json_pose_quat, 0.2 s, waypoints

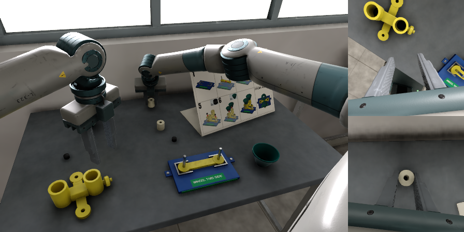R 888 -203 35, 37 -21 -90, -50 -87 0, 30. L 543 144 207, 0 0 -100, 43 -90 0, 51. Camera 116 246 638, 63 -48 -61, -59 -81 3
{"right": {"position": [0.888, -0.203, 0.035], "rotation": [0.058, 0.943, -0.251, 0.211], "gripper": 0.030}, "left": {"position": [0.543, 0.144, 0.207], "rotation": [0.001, 0.975, 0.222, -0.001], "gripper": 0.051}}

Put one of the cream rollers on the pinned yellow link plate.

{"right": {"position": [0.869, -0.198, 0.089], "rotation": [0.059, 0.942, -0.255, 0.210], "gripper": 0.020}, "left": {"position": [0.542, 0.144, 0.207]}}
